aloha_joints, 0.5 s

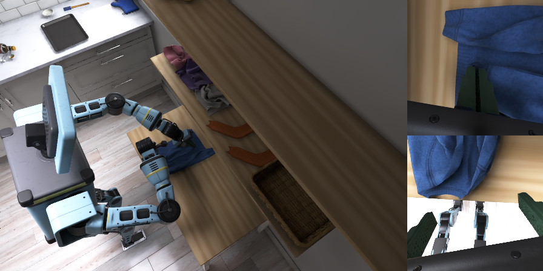R joints 87 27 -75 116 73 -100 69, 395 -74 971, 6 3 -100, 27 -96 -2, 110. L joints 95 5 -106 59 67 -41 -33, 641 -33 860, 47 -28 -83, -84 14 -52, 2. Torso joints 478. Base. Camera 322 -699 2236, 26 43 -87, 85 -53 -1
[1.654, 0.081, -1.853, 1.036, 1.165, -0.710, -0.579, 0.02, 1.510, 0.475, -1.311, 2.028, 1.272, -1.748, 1.201, 1.00, 0.478, 0.000, 0.000, 0.000]

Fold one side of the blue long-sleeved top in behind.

[1.599, 0.026, -1.904, 0.902, 1.168, -0.618, -0.665, 0.01, 1.505, 0.476, -1.314, 2.026, 1.270, -1.744, 1.198, 1.00, 0.479, 0.000, 0.000, 0.000]
